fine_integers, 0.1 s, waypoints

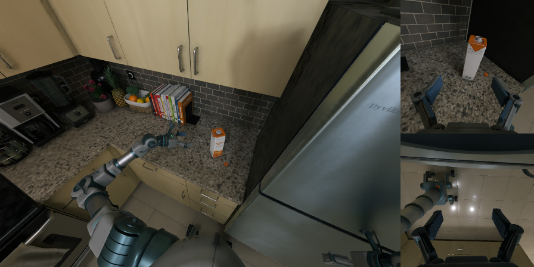R 209 -418 192, 0 0 -100, 0 -100 0, 96. L 525 265 215, 66 -67 -35, -68 -73 12, 96. Base. Head 20 47. Camera 67 28 809, 64 23 -73, 34 -94 0
20869,-41849,19214,-31413,-3,32,9599,52484,26526,21539,21146,-7321,13833,9600,0,0,0,3503,8180

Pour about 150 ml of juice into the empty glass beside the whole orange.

20876,-41980,19164,-31404,-6,16,9599,55149,19169,15939,19857,-9052,14133,9598,2,3,0,3433,8172
